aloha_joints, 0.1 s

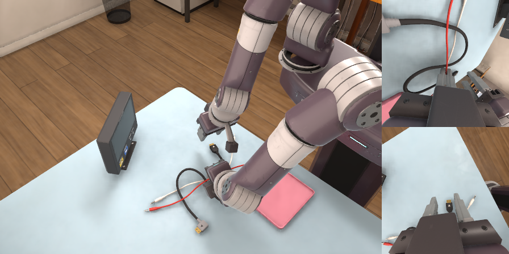R joints -9 6 61 93 -43 34 146, 345 -231 57, -5 -39 -92, -99 14 0, 42. L joints -22 50 27 76 64 49 -38, 418 -116 37, -23 -64 -73, -2 -75 66, 3. Torso joints 695. Base. Camera 741 242 762, -38 -55 -74, -81 58 -1
[-0.376, 0.866, 0.465, 1.327, 1.125, 0.855, -0.670, 0.03, -0.153, 0.100, 1.071, 1.630, -0.746, 0.591, 2.543, 0.44, 0.695, 0.000, 0.000, 0.000]

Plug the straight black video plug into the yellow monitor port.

[-0.376, 0.866, 0.466, 1.327, 1.125, 0.855, -0.670, 0.00, -0.153, 0.100, 1.071, 1.630, -0.746, 0.591, 2.543, 0.44, 0.695, 0.000, 0.000, 0.000]
